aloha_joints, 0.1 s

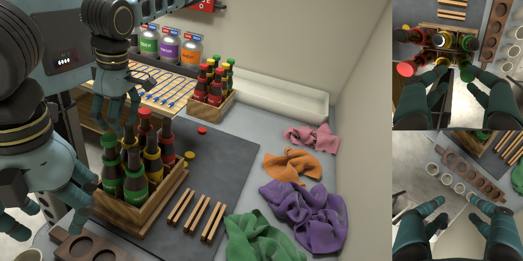R joints 96 74 -79 108 97 -106 -1, 430 -351 311, 0 0 -100, 81 59 0, 43, tips 18 -30 131, 19 29 131, -19 29 131, -19 -29 131. L joints 113 -1 -96 96 -67 81 10, 330 -104 283, 0 0 -100, 11 -99 0, 35, tips 19 26 131, 19 -26 131, -19 -25 132, -19 26 131. Torso joints 743. Base. Camera 651 -456 608, -28 76 -59, 90 42 11
[1.980, -0.014, -1.675, 1.679, -1.175, 1.420, 0.181, 0.31, 0.019, 0.026, 0.131, 0.019, -0.026, 0.131, -0.019, -0.025, 0.132, -0.019, 0.026, 0.131, 1.675, 1.291, -1.372, 1.881, 1.690, -1.842, -0.025, 0.38, 0.018, -0.030, 0.131, 0.019, 0.029, 0.131, -0.019, 0.029, 0.131, -0.019, -0.029, 0.131, 0.743, 0.000, 0.000, 0.000]

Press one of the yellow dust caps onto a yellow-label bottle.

[2.014, 0.220, -1.724, 1.844, -1.168, 1.408, 0.281, 0.31, 0.019, 0.026, 0.130, 0.019, -0.025, 0.131, -0.019, -0.026, 0.131, -0.019, 0.026, 0.131, 1.674, 1.292, -1.373, 1.882, 1.689, -1.841, -0.025, 0.38, 0.019, -0.030, 0.131, 0.019, 0.029, 0.131, -0.019, 0.029, 0.131, -0.019, -0.030, 0.131, 0.743, 0.000, 0.000, 0.000]
